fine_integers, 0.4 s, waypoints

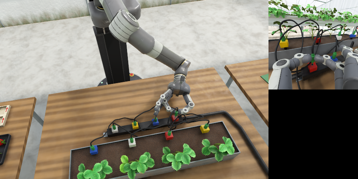R 732 147 909, 85 -50 -18, -50 -86 0, 6, tips 0 -16 158, 30 93 177, 0 12 161, -30 94 177. Base. Camera 1091 -137 1621, -61 15 -78, 30 95 -5
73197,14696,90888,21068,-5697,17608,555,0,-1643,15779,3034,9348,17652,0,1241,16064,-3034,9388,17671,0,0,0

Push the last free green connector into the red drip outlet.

73247,14731,89760,21075,-5684,17604,0,0,-705,15184,3034,9364,17641,0,-349,15158,-3034,9429,17646,-18,-1,1
